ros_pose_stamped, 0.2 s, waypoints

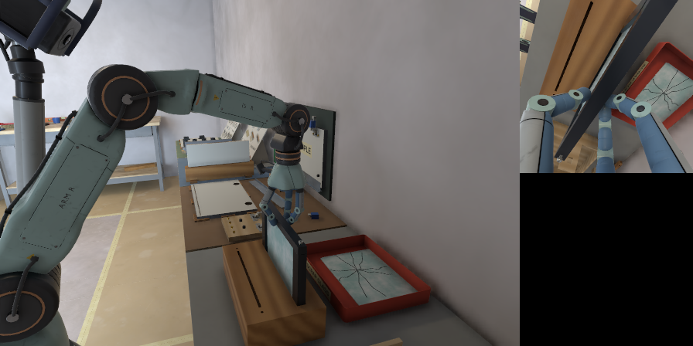R 494 118 1028, -2 1 -100, 100 0 -2, 15, tips 0 -32 146, 6 2 146, -7 2 146. Base. Camera 239 -539 1374, 26 92 -30, 96 -28 -2
pose: {position: {x: 0.4945, y: 0.1176, z: 1.0279}, orientation: {x: -0.709, y: -0.705, z: 0.003, w: 0.008}}
gripper: {position: 0.0146}
thumb: {thumb_x: 0.0000, thumb_y: -0.0321, thumb_z: 0.1457}
index: {index_x: 0.0060, index_y: 0.0018, index_z: 0.1464}
middle: {middle_x: -0.0073, middle_y: 0.0017, middle_z: 0.1462}
base: {forward: 0.0000, left: 0.0000, turn_left: 0.000}

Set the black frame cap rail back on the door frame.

pose: {position: {x: 0.4944, y: 0.1176, z: 1.0271}, orientation: {x: -0.709, y: -0.705, z: 0.003, w: 0.008}}
gripper: {position: 0.0336}
thumb: {thumb_x: 0.0000, thumb_y: -0.0421, thumb_z: 0.1467}
index: {index_x: 0.0190, index_y: 0.0098, index_z: 0.1464}
middle: {middle_x: -0.0203, middle_y: 0.0097, middle_z: 0.1462}
base: {forward: -0.0002, left: 0.0001, turn_left: 0.000}
